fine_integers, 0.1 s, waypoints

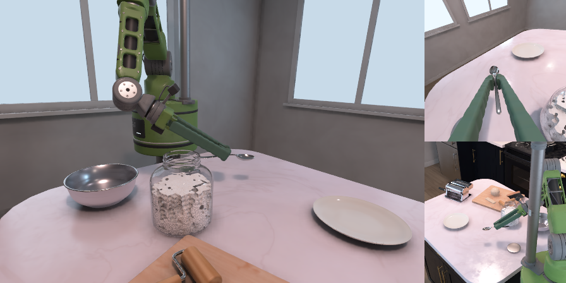R 176 592 114, -72 45 -53, 57 82 -8, 6. Camera 643 1084 324, -63 -73 -26, -76 65 2
17567,59206,11416,-6866,-20221,-2706,565

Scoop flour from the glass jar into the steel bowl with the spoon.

19486,59058,13820,-7294,-21090,-1172,23
